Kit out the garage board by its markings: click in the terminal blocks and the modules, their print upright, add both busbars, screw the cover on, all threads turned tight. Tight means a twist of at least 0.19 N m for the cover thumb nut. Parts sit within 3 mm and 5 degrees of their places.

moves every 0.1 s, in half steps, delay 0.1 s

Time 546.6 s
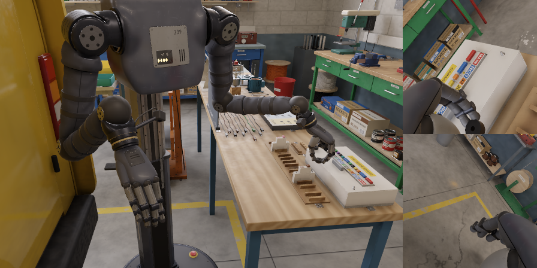C524 R469608387500600500557500418096t515488623i521606624m504606625r487607622l472604602e404603450 L614640495499600500405499532018t515471624i523438625m506438625r490457556l478458551e524601546

L560482412501480498500
L558486413501478498500t501486496
L557496415500478500500e566484422
L544512433500482500500t501483495i499507498m499508497e554482452
L526532467t501481494m499509496
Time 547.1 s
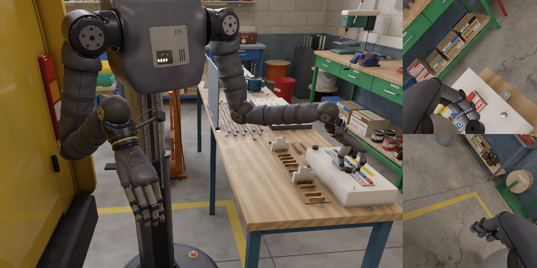C524 R469608387500600500557500418096t515488623i521606624m504606625r487607622l472604602e404603450 L630636471499600500401499512018t515471624i523438625m506438625r490457556l478458551e542601520

L508534491i499508498
L500516500t502480494i499510497m500511496
Lt501483495i499508497m500509496
Lt501487496i499506498m500508497
hold
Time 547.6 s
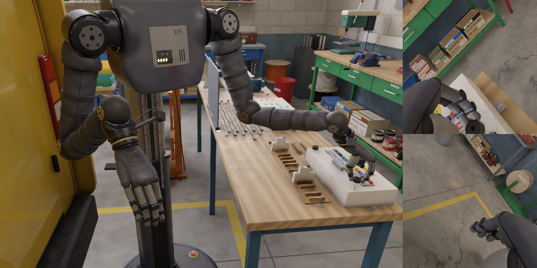C524 R469608387500600500557500418096t515488623i521606624m504606625r487607622l472604602e404603450 L633642466499600500400499508017t515471624i524439625m506438625r490457556l478458551e545600516

L498502499t501486496
L495502496498500499500
L494502492
L492502491
L492502491
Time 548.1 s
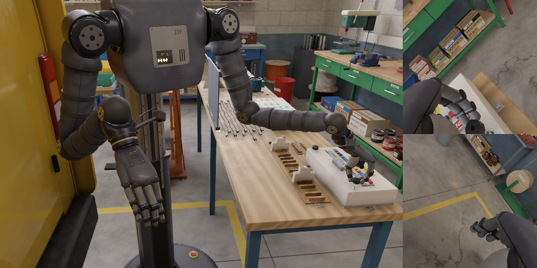C524 R469608387500600500557500418096t515488623i521606624m504606625r487607622l472604602e404603450 L633642466500600500400500508018t515471624i524439625m506438625r490457556l478458551e544600516

L492504491
L495504493
L497506497
L498508499
L500510500
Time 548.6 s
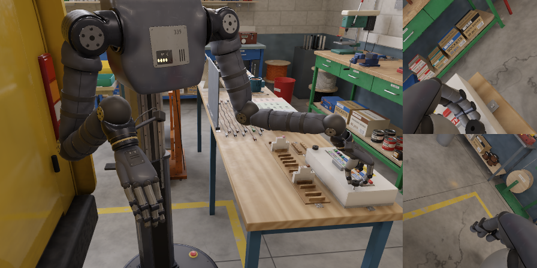C524 R469608387500600500557500418096t515488623i521606624m504606625r487607622l472604602e404603450 L631643463500600500400500508018t515471624i524439625m506438625r490457556l478458551e543601515

L500510500
L500512500
L499516502500500500500t501483495i499507498m500509497
L502500501t502481494i498509497m500510496
hold
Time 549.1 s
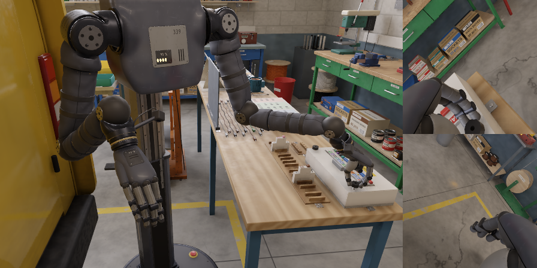C524 R469608387500600500557500418096t515488623i521606624m504606625r487607622l472604602e404603450 L631645463501600499400501508017t515471624i524439625m506439625r490457556l478458551e543601515

hold
hold
hold
hold
L499504502t501486496i499506498m500507497
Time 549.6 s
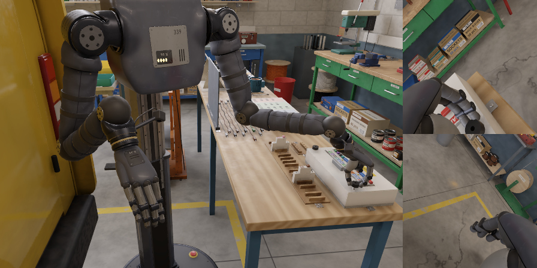C524 R469608387500600500557500418096t515488623i521606624m504606625r487607622l472604602e404603450 L631644463500600500400500508017t516471624i523439625m506438625r490457556l478458551e543601515

L497508503
L497512503t501484496i499507498m499508497
L496516505t501482495i499508498m499510497
L500500500500500500500t501480494i499509497m499511496
hold
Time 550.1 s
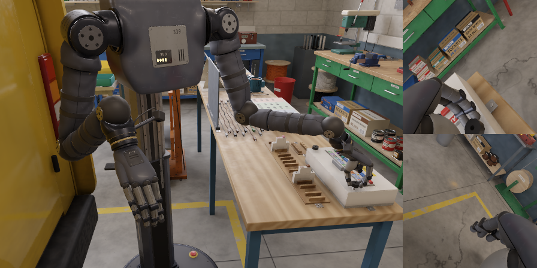C524 R469608387500600500557500417096t515488623i521606624m504606625r487607622l472604602e404603450 L631645464501600499400501508017t516470624i524438625m506438625r490457556l478458551e543601515

Li498510497
hold
hold
hold
Lt500484495i499507498m500509496
